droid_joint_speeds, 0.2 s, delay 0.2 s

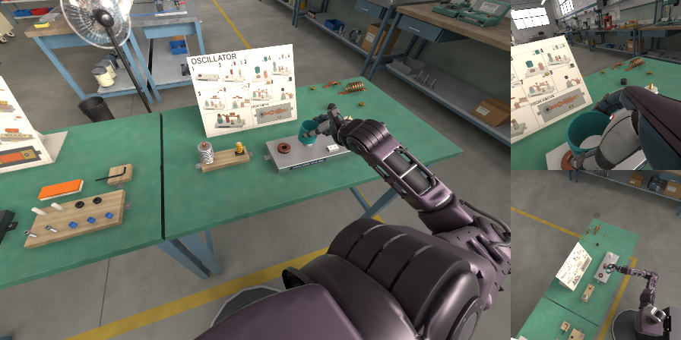R joints -34 54 42 126 38 -56 96, 416 -434 1014, 69 33 -64, 44 -90 0, 51, tips 13 5 105, 20 69 105, 5 69 105, -9 36 47, -18 35 42. Torso joints 686. Base. Head -32 52. Camera 113 -43 1400, 52 -33 -79, -53 -85 0

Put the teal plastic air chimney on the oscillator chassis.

[0.82, -0.28, -1.04, -0.30, -0.80, -0.23, 0.37, 0.55, 0.000, 0.000, 0.000, 0.000, 0.000, 0.000, 0.000, 0.000, 0.000, 0.000, 0.000, 0.000, 0.000, 0.000, 0.000, 0.000, 0.000, 0.000, 0.00, 0.00, 0.00]
